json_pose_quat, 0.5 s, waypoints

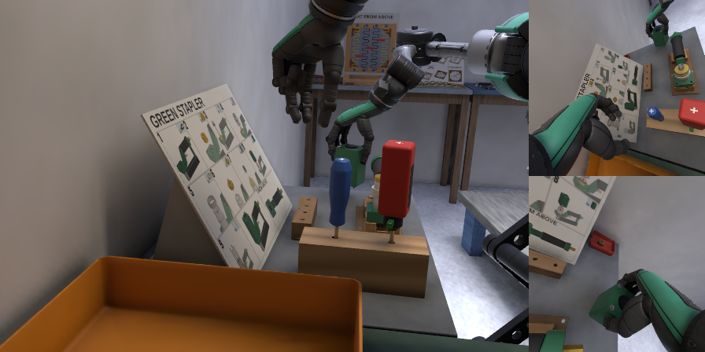R 454 -218 902, 0 0 -100, 80 -60 0, 52, tips 16 14 125, 21 81 125, 4 81 126, -13 80 122, -27 76 109. L 643 210 1069, 4 9 -99, -32 95 8, 43, tips 15 -18 124, 24 -76 126, 7 -76 125, -10 -40 66, -22 -39 60. Base. Camera 805 917 1186, -13 -95 -27, -99 13 2
{"right": {"position": [0.454, -0.218, 0.902], "rotation": [0.000, 0.894, 0.448, -0.001], "gripper": 0.052, "thumb": [0.016, 0.014, 0.125], "index": [0.021, 0.081, 0.125], "middle": [0.004, 0.081, 0.126], "ring": [-0.013, 0.080, 0.122], "little": [-0.027, 0.076, 0.109]}, "left": {"position": [0.643, 0.210, 1.069], "rotation": [0.026, -0.160, 0.986, 0.044], "gripper": 0.043, "thumb": [0.015, -0.018, 0.124], "index": [0.024, -0.076, 0.126], "middle": [0.007, -0.076, 0.125], "ring": [-0.010, -0.040, 0.066], "little": [-0.022, -0.039, 0.060]}, "base": [0.000, 0.000, 0.000]}

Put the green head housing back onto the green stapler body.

{"right": {"position": [0.478, -0.174, 1.001], "rotation": [0.003, 0.879, 0.477, -0.003], "gripper": 0.037, "thumb": [0.015, 0.044, 0.118], "index": [0.021, 0.064, 0.123], "middle": [0.005, 0.071, 0.124], "ring": [-0.013, 0.075, 0.121]}, "left": {"thumb": [0.015, -0.017, 0.124], "little": [-0.021, -0.039, 0.059]}}
